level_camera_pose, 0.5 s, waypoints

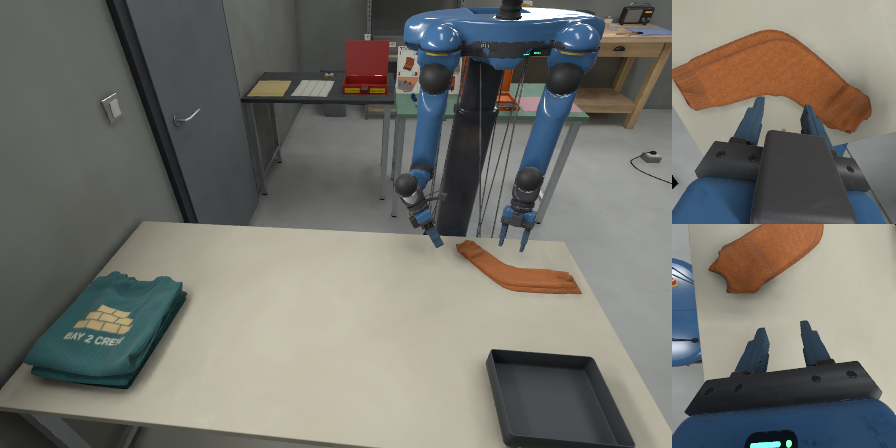R 322 833 957, 49 79 -36, -5 -38 -92, 45. L 558 822 916, -9 95 -28, -83 9 56, 54. Base. Camera 907, -2 62 79, 100 3 0
R581708489549579464495462408045 L640705479491595472417509556054 B500500500

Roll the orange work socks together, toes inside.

R563712471576557468464495407045 L611714502499599489447509584061
